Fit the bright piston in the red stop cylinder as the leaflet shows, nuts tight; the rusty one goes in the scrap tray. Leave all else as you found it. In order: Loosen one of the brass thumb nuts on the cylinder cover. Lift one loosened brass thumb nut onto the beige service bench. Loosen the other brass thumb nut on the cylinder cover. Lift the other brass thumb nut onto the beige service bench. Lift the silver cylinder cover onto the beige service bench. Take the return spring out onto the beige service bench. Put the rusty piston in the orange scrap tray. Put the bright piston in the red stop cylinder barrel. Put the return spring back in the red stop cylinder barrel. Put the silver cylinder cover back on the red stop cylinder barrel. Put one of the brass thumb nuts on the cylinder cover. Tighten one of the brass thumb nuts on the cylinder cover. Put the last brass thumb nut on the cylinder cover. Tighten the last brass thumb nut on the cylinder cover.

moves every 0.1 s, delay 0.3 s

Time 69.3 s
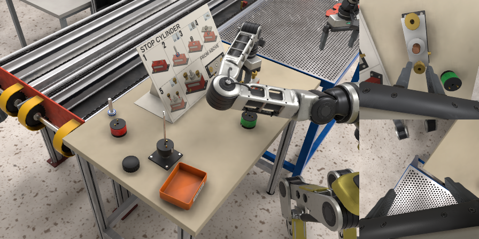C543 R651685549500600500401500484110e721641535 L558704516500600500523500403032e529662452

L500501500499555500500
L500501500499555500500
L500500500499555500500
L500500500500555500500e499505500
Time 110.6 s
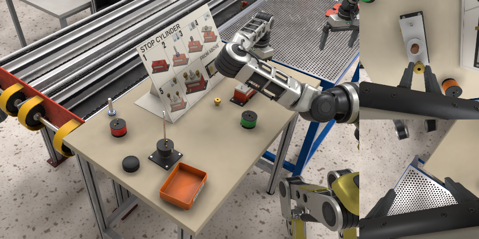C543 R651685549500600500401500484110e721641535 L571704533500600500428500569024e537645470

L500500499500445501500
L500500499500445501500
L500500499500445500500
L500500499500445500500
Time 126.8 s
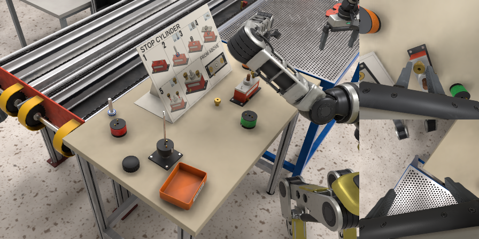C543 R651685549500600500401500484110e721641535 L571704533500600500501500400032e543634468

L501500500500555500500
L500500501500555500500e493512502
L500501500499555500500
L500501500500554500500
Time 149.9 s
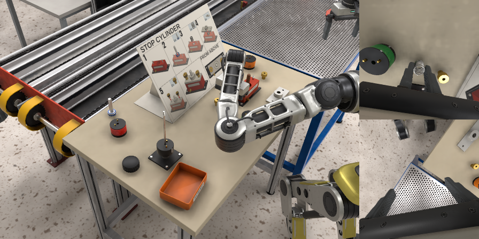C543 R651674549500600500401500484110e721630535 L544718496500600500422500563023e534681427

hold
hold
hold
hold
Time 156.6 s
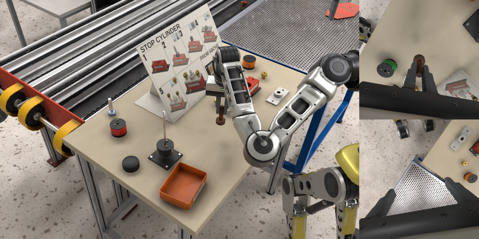C543 R651654549500600500401500484110e721610535 L530699463500600501401500513013e554673403

L483502469500492500500
L483501470499492500500
L483500470499492501500
L484500471500492501500
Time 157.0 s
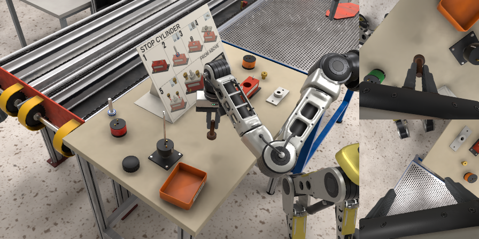C543 R651654549500600500401500484110e721610535 L522700448501600501400501500013e561675397

L484500471500492500500
L483500470500493500500
L483501470500493500500
L484501470500492500500
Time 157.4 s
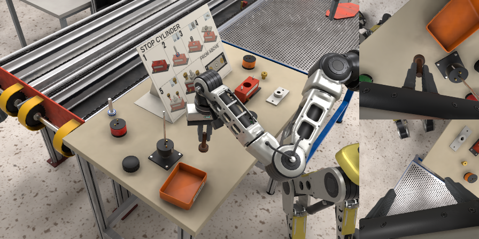C543 R651654549500600500401500484110e721610535 L515700437501600500401501490013e565674394

L484500471499492501500
L485500474499493501500e500499499
L488500479500495500500e498500501
L493500489500497500500
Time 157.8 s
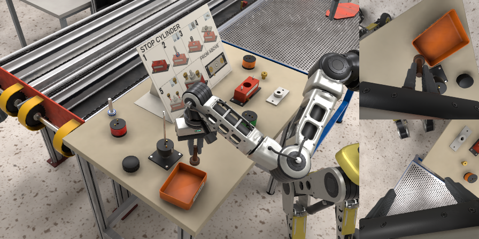C543 R651654549500600500401500484110e721610535 L508701424501600500402501478013e567672392

L498500496
hold
hold
L500509501
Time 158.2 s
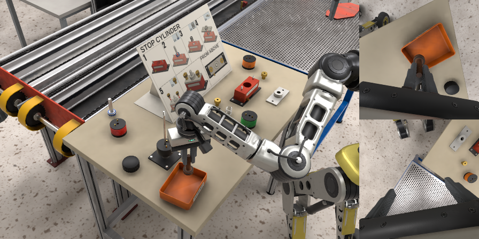C543 R651654549500600500401500484110e721610535 L504701418500600500404500473013e566672393

L500519501
L500521500
L500518500
L500513500
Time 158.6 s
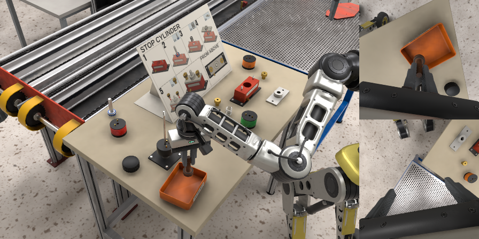C543 R651654549500600500401500484110e721610535 L504705418500600500404500473013e567674393

L500509500500500500521
hold
L500501500
hold
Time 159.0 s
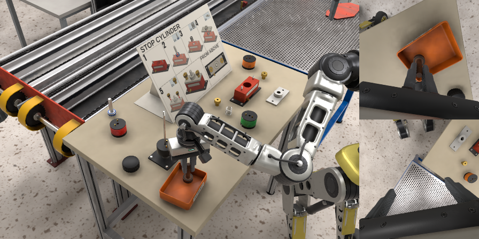C543 R651654549500600500401500484110e721610535 L504711418500600500404500473028e569676393

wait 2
L500487500
L500473502
L501464511504497502500
L502462522509492503500
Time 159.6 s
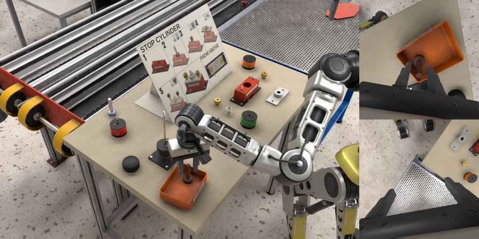C543 R651654549500600500401500484110e721610535 L504709418500600500404500473034e568675393

L502467536514487505500
L502474548519484508503
L502477553520482510500e500518510
L500477554520481511500e502512506
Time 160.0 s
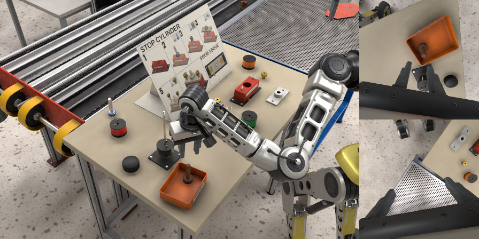C543 R651654549500600500401500484110e721610535 L505694428494599512407500462034e565675395

L493477553519481512500
L484479550517482513500
L471483543512485511500
L460488535508488508500
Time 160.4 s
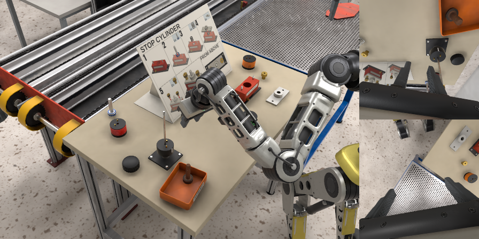C543 R651654549500600500401500484110e721610535 L504684451471589536422500437037e564682400

L453494526505491505500
L450499519503494503500
L451504516501496502500
L454509516500497501500
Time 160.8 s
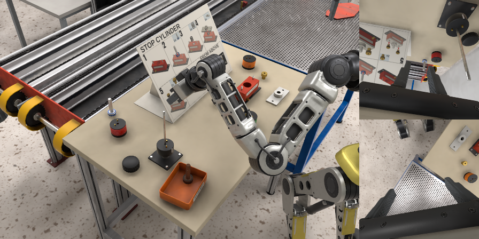C543 R651654549500600500401500484110e721610535 L488678467453579540435500424037e554681408

L459513516500497500500
L463516516
L467519517499499501500
L470521517499499500500
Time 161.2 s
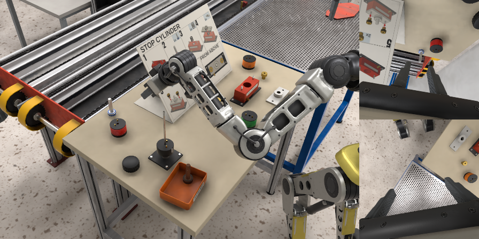C543 R651654549500600500401500484110e721610535 L469681475451578538440501420037e544675416

L471522517e486484515
L472522517e486484517
L473522516499500500500
L474522516499501499500
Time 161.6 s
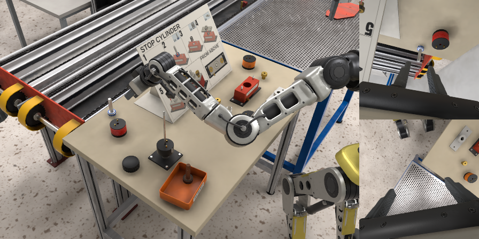C543 R651654549500600500401500484110e721610535 L455690483450578537441501419037e538670423

L477520514
L480516511499500500500
L488509505
hold
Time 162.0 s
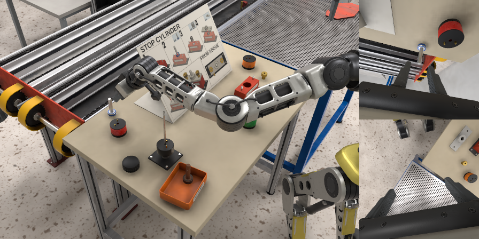C543 R651654549500600500401500484110e721610535 L444699491452579537440501420037e532662434

L499502498
hold
hold
L497508503
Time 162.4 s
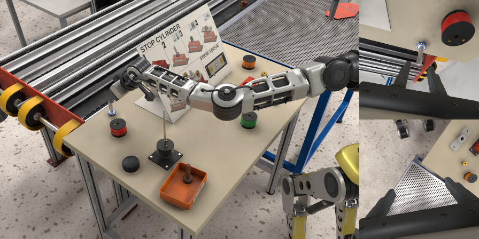C543 R651654549500600500401500484110e721610535 L441701492451579536440500420037e531659437

L493515506
L492514506
L492509503
L492507499500499501500
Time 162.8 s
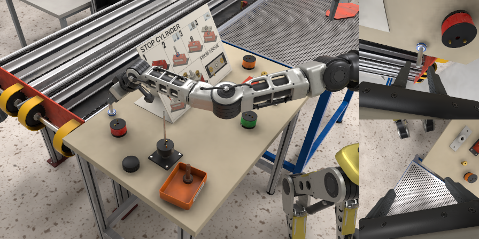C543 R651654549500600500401500484110e721610535 L439705494452580536440500420037e530657440

L493508500
L494511502
L493510504
L496508505
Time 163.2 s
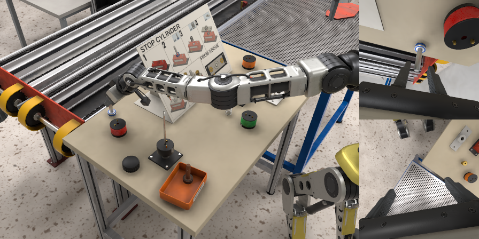C543 R651654549500600500401500484110e721610535 L436709494451579536441500419037e529656446

hold
L500500501
hold
hold
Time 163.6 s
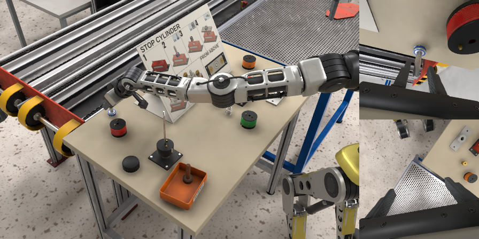C543 R651654549500600500401500484110e721610535 L435712496451579536440500420037e529660453

L500499503
L500499505500500500463
L500500504
hold
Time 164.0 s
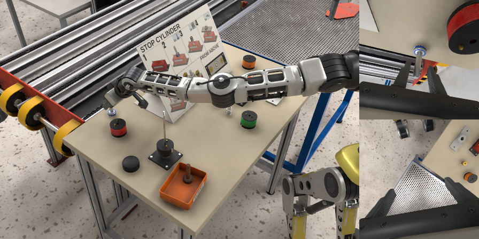C543 R651654549500600500401500484110e721610535 L435711497451579536441500420034e529660453

hold
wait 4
L500501499
hold
hold
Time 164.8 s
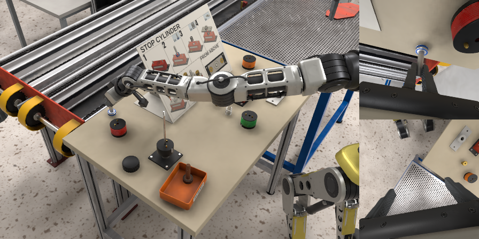C543 R651654549500600500401500484110e721610535 L435711498451579536441500420013e529661454

hold
L500489500
L501477499
L502473497
L504478496e497477482
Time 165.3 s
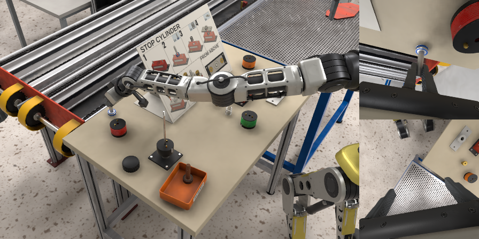C543 R651654549500600500401500484110e721610535 L435711498451579536441500420013e529660453

L505481497e497468483
L506482498e499460489
L507482498e500457495
L508483496e503460496
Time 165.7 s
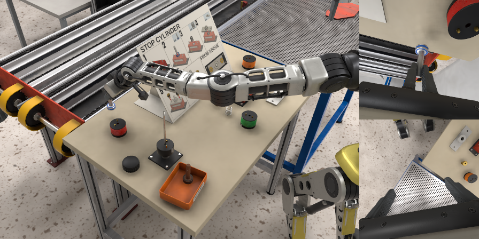C543 R651654549500600500401500484110e721610535 L436700496450579536441499419013e528650446

L510485490e506463492
L513487485
L514488484
L514488485
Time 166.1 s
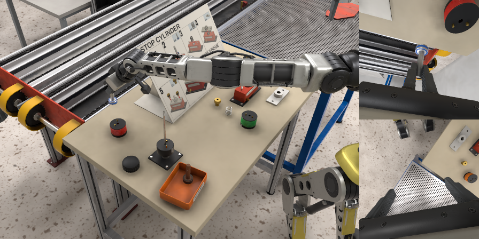C543 R651654549500600500401500484110e721610535 L439694495450579536441499419013e530632443

L522485483
L533479479500499499500
L543480480500496499500
L549486487500495500500
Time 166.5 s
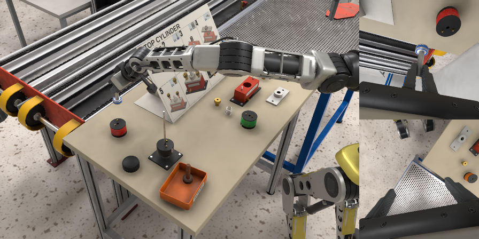C543 R651654549500600500401500484110e721610535 L445688488450579536441500420013e535619436

L552492495499494500500
L552496501500493499500
L541499504500495499500e524470518
L524501504e514485512
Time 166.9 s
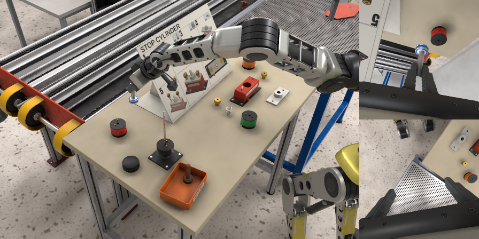C543 R651654549500600500401500484110e721610535 L464681480448579533446500416013e549598432

L514501503500499499500e508491510
L512500503500498500500e507491511
L513500503500498500500e507492509
L513501503e506496502
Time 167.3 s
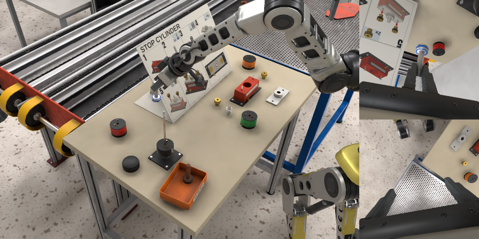C543 R651654549500600500401500484110e721610535 L479680481447579530452500413013e557588439

L512500502500498500500e504498494
L512499502500498500500e503500489
L514499503500497500500e503502485
L524501506500496500500e503504479
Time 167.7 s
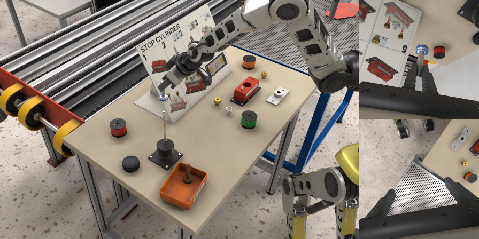C543 R651654549500600500401500484110e721610535 L485680482446580528454500411013e559586440

L534502510500494500500e501508472
L540502515500492500500e495516471
L544504520500491500500e486523476
L545505524500491500500e475529487
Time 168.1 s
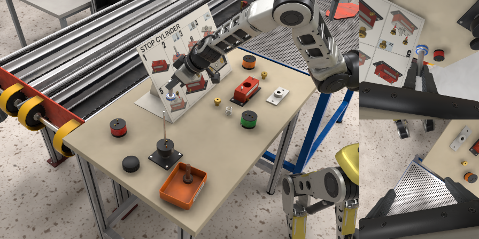C543 R651654549500600500401500484110e721609535 L494680484445580525459500409013e561587430

L544505527500491500500e468529504
L543506528500491500500e469521525
L543507528500490500500e472514543
L541506527500491500500e475515548
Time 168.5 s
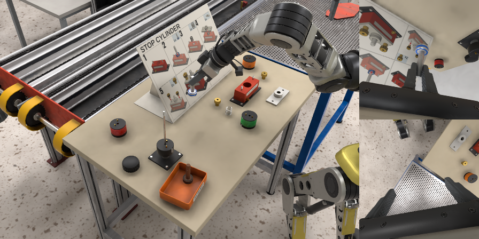C543 R651654549500600500401500484110e721610535 L516682495442579517473500404013e551599425

L537505525500492500500e479516548
L534504523501493500500e490509550
L535504524501493500500e505493557
L538505525500492500500e516486563
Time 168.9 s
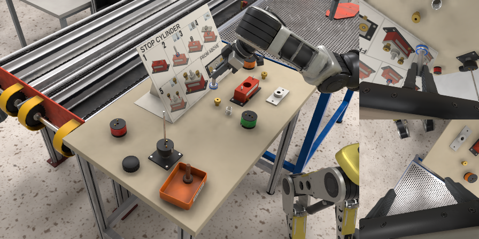C543 R651654549500600500401500484110e721610535 L532684505440579509485500401013e540605445

L541506527500492499500e518493562
L543506529501492499500e516506559
L538511525501493499500e512517552
L527519518500495499500e508521541
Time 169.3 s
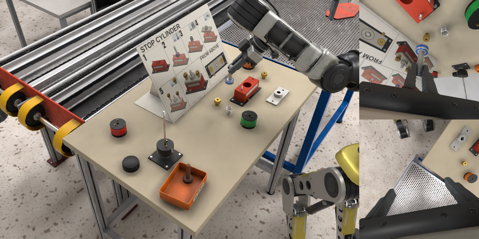C543 R651654549500600500401500484110e721610535 L548687515438579501498499400013e545602472

L515522511e506517528
L506521505
L501514501501500500500
L500506500
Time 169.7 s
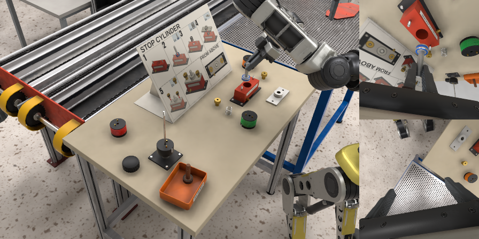C543 R651654549500600500401500484110e721609535 L562693524439579495508499400013e549610490

hold
hold
hold
hold
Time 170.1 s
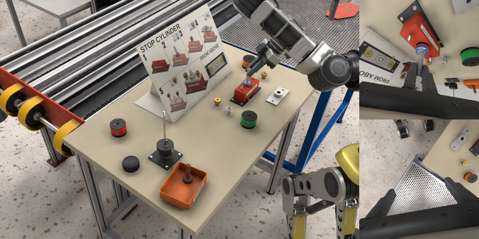C543 R651654549500600500401500484110e721610535 L563698524439579496508500400013e550612492

hold
L500499501
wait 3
L501502501
L502505501
L502507500e500507505
L501508500500500500500e497509503
Le498506501
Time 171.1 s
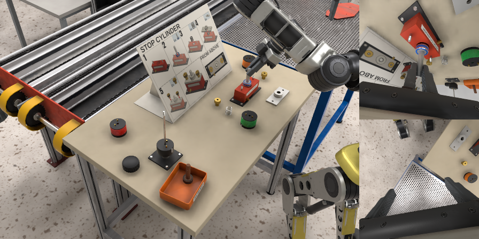C543 R651654549500600500401500484110e721610535 L563698525439579495508500400013e550612493

hold
hold
hold
L500505501
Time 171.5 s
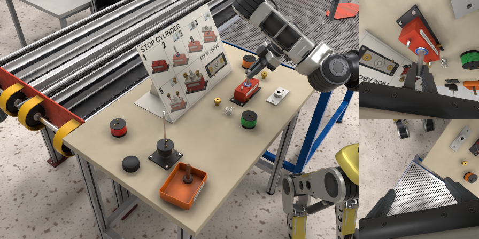C543 R651654549500600500401500484110e721610535 L563701525439579495508500400013e549614494

L500509500
L500510500
L500509500
L500505500
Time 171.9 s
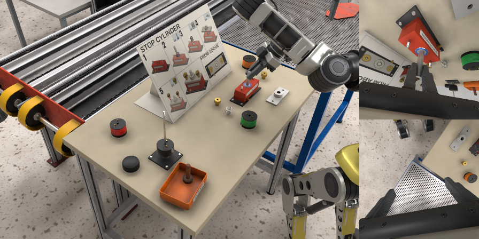C543 R651654549500600500401500484110e721610535 L563703525439579495508500400013e550615495

L501502500
hold
hold
L500502500500500499521
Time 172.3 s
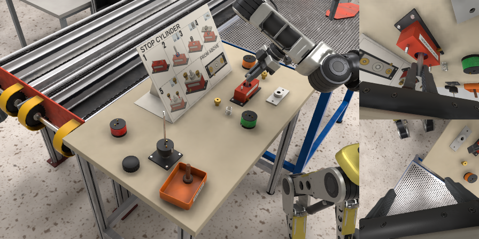C543 R651654549500600500401500484110e721610535 L563705525439579495508500400013e550616497

hold
hold
L500501500
hold
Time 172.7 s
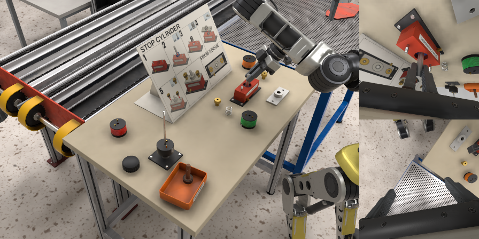C543 R651654549500600500401500484110e721610535 L563705525439579495508500400034e550616497

hold
L500487500
L499474498500500499500
L492472489500500493500
L484478479501500487504
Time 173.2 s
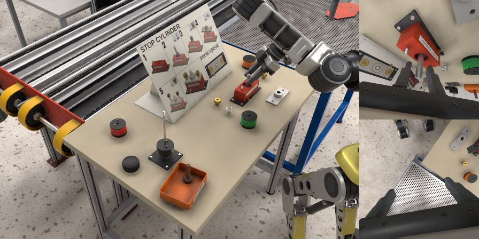C543 R651654549500600500401500484110e721610535 L563703525439579495508500400034e550615496

L481489473502500484500e464512431
L482498473501499483500e470521432
L483501474501499484503e475538433
L485502478501500486500e481553442
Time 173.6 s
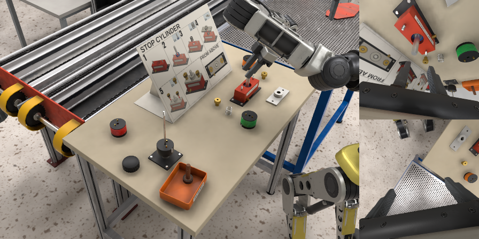C543 R651654549500600500401500484110e721610535 L558694517454589497508501400038e537615472

L489503483501500489500e488566457
L491503486500500492500e496578472
L491503487500500492500e505579479
L490503485500500492500e511561481
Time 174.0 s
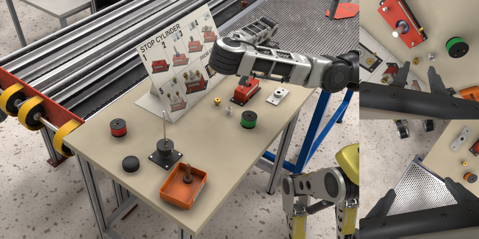C543 R651654549500600500401500484110e721610535 L552695508475597499508501400041e528638447

L488507483499499491500e513543479
L486519480499499489500e517534473
L487528481500499489500e516520467
L492530488500499494500e509501473
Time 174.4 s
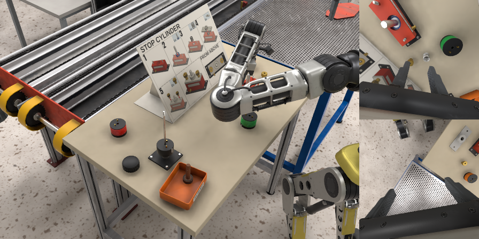C543 R651654549500600500401500484110e721610535 L548696502489599500507501400041e532667438

L497525496500500498500e503493485
L499513499e500494494
hold
hold
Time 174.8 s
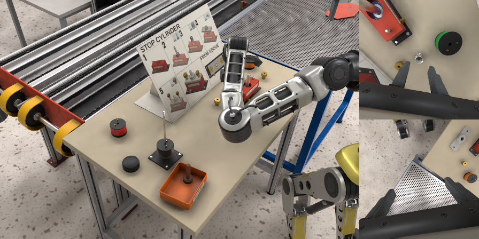C543 R651654549500600500401500484110e721610535 L544709496500600500508500400041e537671427

hold
L500507501
L500515501
L500519500
